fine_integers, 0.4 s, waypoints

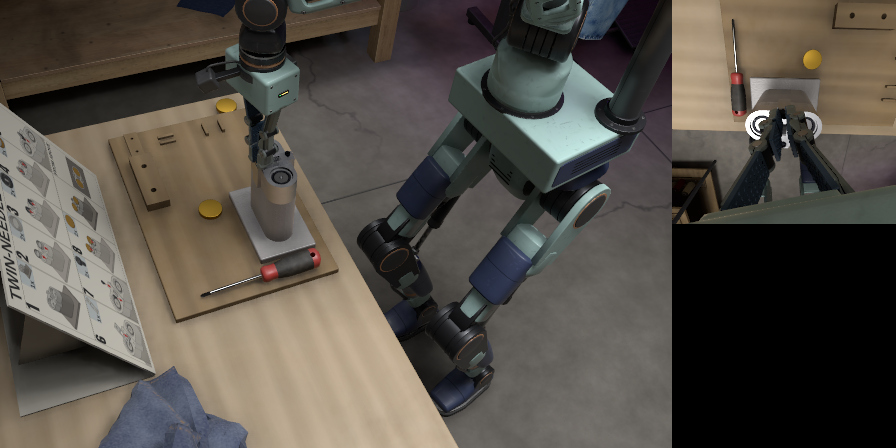R 525 -68 991, 0 1 -100, 14 -99 -1, 8. Camera 959 657 1851, -41 -49 -77, -83 55 9
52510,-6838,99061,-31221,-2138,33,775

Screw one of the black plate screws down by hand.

52572,-6900,99063,-31245,-1878,7,1493
